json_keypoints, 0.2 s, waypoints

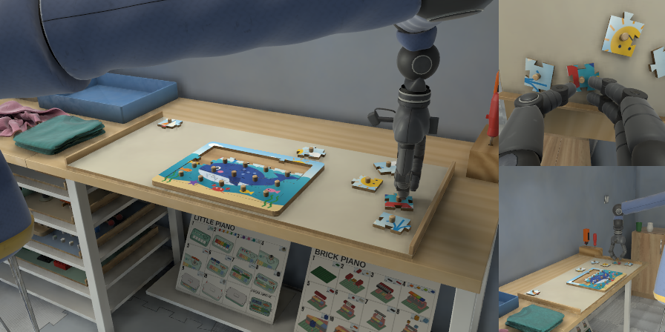R 793 -496 58, 0 0 -100, 95 31 0, 18, tips 0 -21 177, 15 19 178, -15 20 178. Camera -133 -891 570, 67 60 -43, 65 -76 -4
{"arm": {"points": [793.1, -496.2, 177.8, 774.7, -502.2, 57.8, 811.0, -490.5, 57.7], "thumb": [0.0, -21.0, 176.6], "index": [15.2, 19.5, 178.0], "middle": [-15.2, 19.7, 177.7]}}

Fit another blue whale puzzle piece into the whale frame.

{"arm": {"points": [792.5, -495.4, 167.8, 778.6, -499.9, 47.9, 805.8, -491.1, 47.8], "thumb": [0.0, -16.0, 176.6], "index": [15.2, 14.5, 178.0], "middle": [-15.2, 15.8, 177.7]}}
